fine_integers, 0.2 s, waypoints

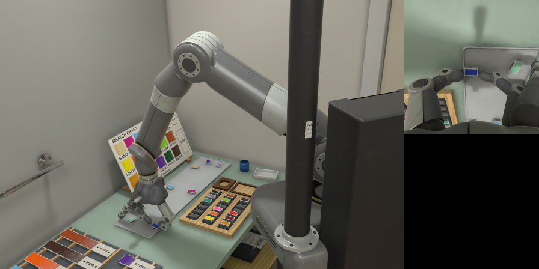R 459 391 19, 0 0 -100, 77 64 0, 31, tips 0 -28 158, 30 124 157, 0 27 161, -30 124 157. Base. Camera -659 500 843, 88 -23 -41, -28 -96 -6
45931,39128,1896,13310,28421,-14,3120,0,-2799,15786,3034,12433,15681,0,2652,16060,-3034,12445,15709,0,0,0

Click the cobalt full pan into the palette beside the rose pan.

45930,39115,1382,13107,28470,178,1972,0,-2348,15786,3034,12363,15755,0,1938,15983,-3034,12403,15687,3,0,-1
